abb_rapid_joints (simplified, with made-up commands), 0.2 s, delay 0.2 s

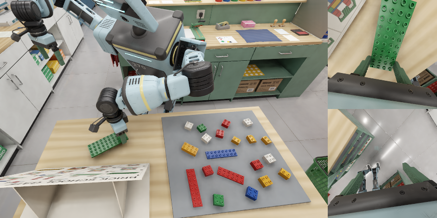R joints 12 132 37 108 131 -87 38, 434 -313 220, 0 0 -100, 0 -100 0, 110. L joints 144 28 -115 95 -71 75 33, 540 142 36, 0 0 -100, -46 -89 0, 62. Torso joints 335. Base. Camera 789 495 625, -60 -33 -73, -49 87 0
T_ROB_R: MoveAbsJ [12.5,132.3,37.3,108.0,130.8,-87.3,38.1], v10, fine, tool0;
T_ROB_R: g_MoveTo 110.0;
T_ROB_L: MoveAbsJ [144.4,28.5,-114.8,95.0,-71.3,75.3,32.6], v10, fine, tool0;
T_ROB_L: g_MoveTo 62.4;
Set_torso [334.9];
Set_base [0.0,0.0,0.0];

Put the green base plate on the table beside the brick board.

T_ROB_R: MoveAbsJ [12.5,132.4,37.4,107.9,130.8,-87.4,38.1], v10, fine, tool0;
T_ROB_L: MoveAbsJ [149.1,34.1,-118.6,105.4,-71.5,72.9,53.1], v300, fine, tool0;
T_ROB_L: g_MoveTo 52.5;
Set_base [-0.2,0.2,0.0];
